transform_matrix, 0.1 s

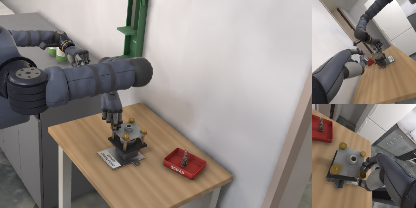R 459 -92 132, 0 0 -100, -36 -93 0, 27, tips 15 26 124, 23 68 125, 6 68 125, -10 40 66, -22 39 59. L 502 222 200, 3 -64 -77, -3 77 -64, 0, tips 32 -78 95, 29 -109 121, 6 -40 64, -10 -38 59, -22 -37 55. Camera -302 -1082 958, 61 62 -50, 76 -64 12
right matrix: 0.934 -0.357 0.003 0.459 -0.357 -0.934 0.003 -0.092 0.002 -0.004 -1.000 0.132; gripper: 0.027; thumb: 0.015 0.026 0.124; index: 0.023 0.068 0.125; middle: 0.006 0.068 0.125; ring: -0.010 0.040 0.066; little: -0.022 0.039 0.059
left matrix: -0.999 -0.030 0.028 0.502 -0.041 0.770 -0.636 0.222 -0.002 -0.637 -0.771 0.200; gripper: 0.000; thumb: 0.032 -0.078 0.095; index: 0.029 -0.109 0.121; middle: 0.006 -0.040 0.064; ring: -0.010 -0.038 0.059; little: -0.022 -0.037 0.055

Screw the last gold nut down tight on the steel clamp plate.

right matrix: 0.928 -0.373 0.003 0.458 -0.373 -0.928 0.003 -0.092 0.002 -0.004 -1.000 0.133; gripper: 0.019; thumb: 0.015 0.030 0.124; index: 0.023 0.063 0.125; middle: 0.006 0.063 0.125; little: -0.021 0.039 0.059
left matrix: -0.999 -0.030 0.029 0.501 -0.042 0.770 -0.636 0.222 -0.003 -0.637 -0.771 0.200; thumb: 0.033 -0.079 0.094; index: 0.029 -0.110 0.122; little: -0.021 -0.037 0.055
